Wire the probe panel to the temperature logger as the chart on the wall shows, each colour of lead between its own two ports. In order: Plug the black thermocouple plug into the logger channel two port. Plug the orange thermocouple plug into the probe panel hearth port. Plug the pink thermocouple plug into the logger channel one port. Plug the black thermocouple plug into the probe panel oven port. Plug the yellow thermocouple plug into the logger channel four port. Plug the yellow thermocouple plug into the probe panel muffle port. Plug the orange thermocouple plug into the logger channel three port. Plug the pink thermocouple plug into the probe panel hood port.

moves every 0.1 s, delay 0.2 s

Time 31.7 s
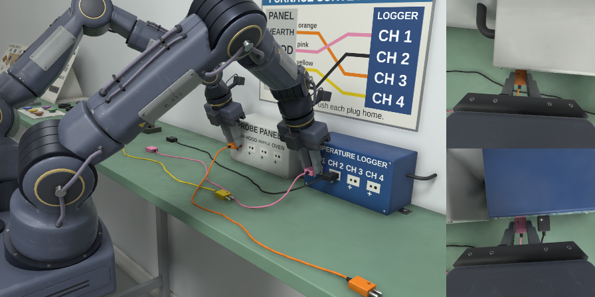C516 R554582497531591526564500424024e501496419 L509581551530592526564500423023e422493526

hold
L498498498
hold
R499499499500500500514 L498498498500500500514
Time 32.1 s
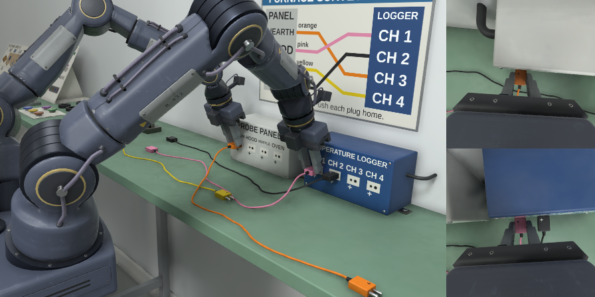C516 R554582497531591526564500424024e501496419 L509581551530592526564501423023e422492526

hold
hold
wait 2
R499499501
R498498501 L498498500
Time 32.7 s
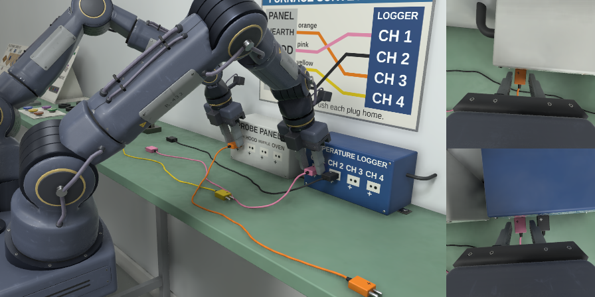C516 R554582497531591526564500424038e501496418 L509581550530592525564500423037e421492526

R495490498500502500500 L495489497500499500500
R492480494500504500500 L492478494500496500500
R491473492500509500500e489487495 L488470493500490500500
R490473491500515500500e487486498 L486469495500484500504
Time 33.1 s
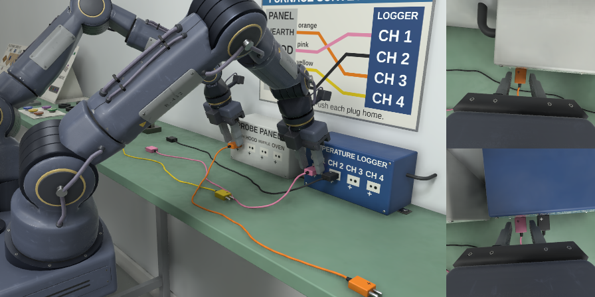C516 R553579497531592525563500422038e499494417 L508578550529592526565501424037e420490524

R489477493500518500500 L484475501500481500500
R487481494500519500504 L482483510500480500500
R483488495500519500500 L479492519500480500500
R480494497499519500500 L478500525500480500500
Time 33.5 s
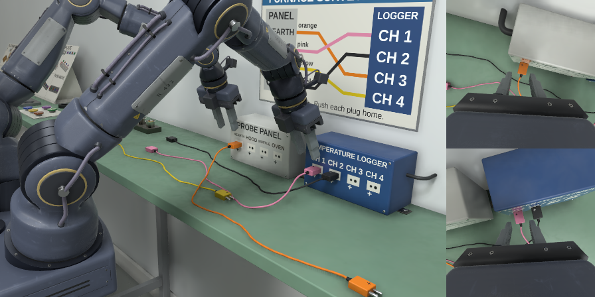C516 R549569493536592518546500411038e493487417 L502567549523592532581500441037e416484519

R477498498499519499500 L477504528500480500500
R475501500500519499500 L476505530500480500500
R474503500500519500500 L476506530501481500500
R473505500500519500500 L476506530501480500500
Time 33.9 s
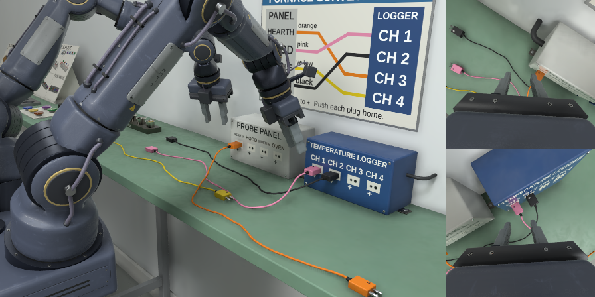C516 R542567492539591509523499403042e489484420 L495567558514592536593500463041e415484519

R472506500500518500500 L477507530500480500500
R472506501500518500500 L477506530500481500500
R472506501500519500500 L476507531501480500500e502508512
R472506501500519500500 L476507530501480500500e502509512
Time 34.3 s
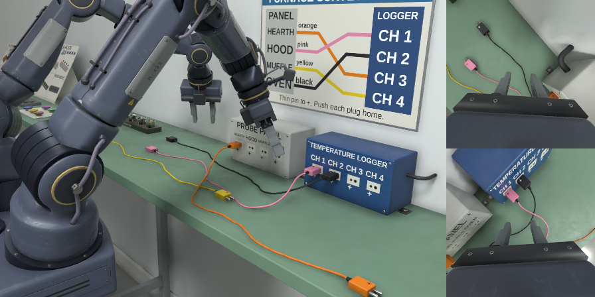C516 R530570492541591497493499400042e485482427 L484570572502592539600500494041e416486522

R472505500500519500500 L475506530500480500500
R472506500500519500500 L476506529500481500500
R471506500500519500500 L476506529501480500500
R471506500500519500500e498504516 L476507529501480500500
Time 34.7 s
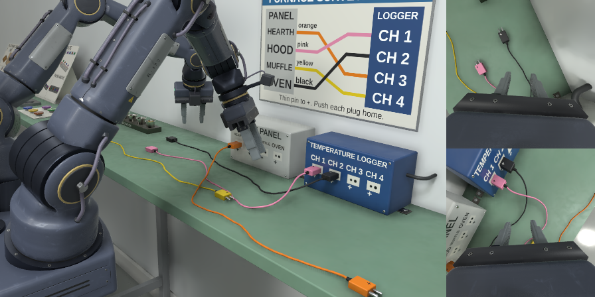C516 R520572493539591487469500405042e483482432 L476573583492592539598501519041e417489526

R472506500500519500500 L478506527500481500500
R472505501500519500500 L479506526500482500500
R472505501500518500500 L483504521501486500500
R473505500500517500500 L487503515501490500500
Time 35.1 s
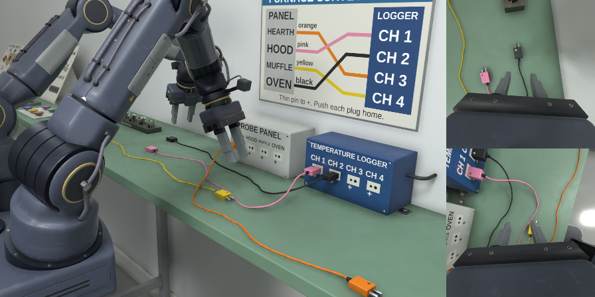C516 R508575493534591477444500417042e481483438 L466576596481592535589501546041e418493531

R479504500500513500500 L493500506500495500500
R485503500500510500500 L497500502500498500500
L500499499
R498500499
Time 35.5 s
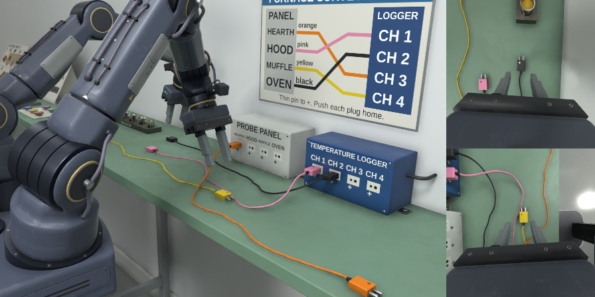C516 R498577494528591469426500432042e478483444 L461578603476592532580500560041e419497535

hold
hold
hold
hold
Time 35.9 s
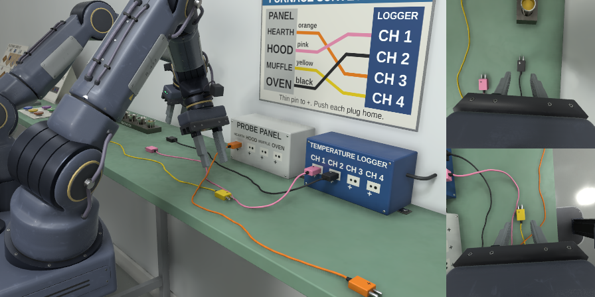C516 R496577494526591468424500436042e478484445 L461578603476592532580500560041e419497535

hold
L500499498
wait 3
R501508497500501500500 L497507502500499500500
R503516494 L494516506
R506525491501502500500 L492524510500498500500
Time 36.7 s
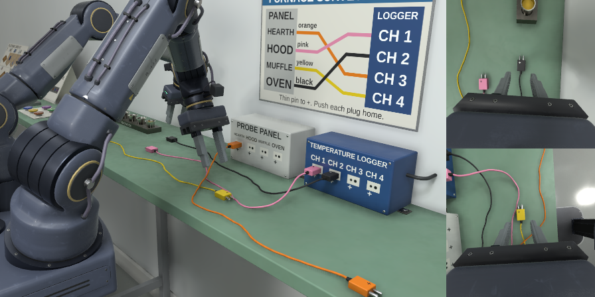C516 R496578494526591468424500436042e478484445 L461578602476592532580500560041e420498535

R507527489501502500500 L492526511501498500500
R506524490 L493524509
R504518493 L494518506
R503513494 L495514504
